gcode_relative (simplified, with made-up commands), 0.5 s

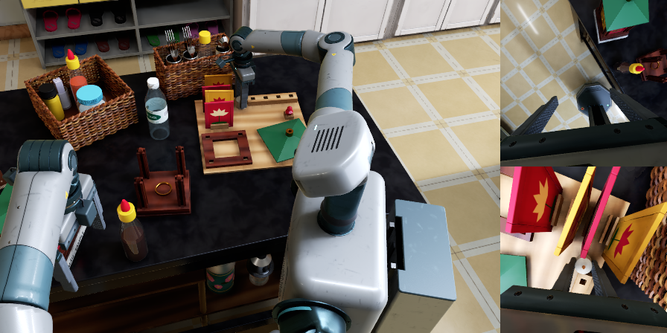R 364 -806 35, 0 0 -100, 50 -86 0, 39. L 514 95 378, 0 0 -100, 0 -100 0, 128. Base. Camera 152 528 1188, 8 -66 -75, -99 -17 4

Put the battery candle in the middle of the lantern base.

T1 G91 G1 X-0.4 Y-0.1 Z74.1 A0.0 B0.0 C0.0 S28.6
